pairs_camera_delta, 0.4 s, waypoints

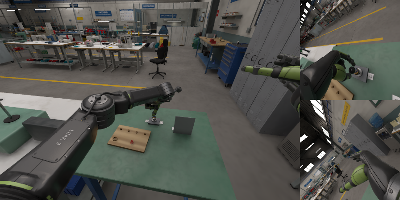R 292 -91 305, -32 -53 78, 94 -27 21, 96, tips 15 -12 123, 21 106 124, 4 106 125, -13 107 122, -28 104 102. L 25 73 729, -2 85 53, 54 46 -71, 5, tips -1 -33 124, 30 -60 125, 7 -45 69, -10 -41 62, -21 -40 56. Base. Camera 538, 0 -84 -54

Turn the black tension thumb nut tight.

R: position x=+0 y=+0 z=+0 rotation rx=+0.0 ry=+0.0 rz=+0.0 | L: position x=+0 y=+0 z=+0 grip=+11 thumb thumb_x=+16 thumb_y=+6 thumb_z=+0 index index_x=-15 index_y=-7 index_z=+0 middle middle_x=+0 middle_y=+0 middle_z=-1 ring ring_x=+0 ring_y=+0 ring_z=+0 little little_x=+0 little_y=+0 little_z=+0 | base forward=+0 left=+0 turn_left=+0.0
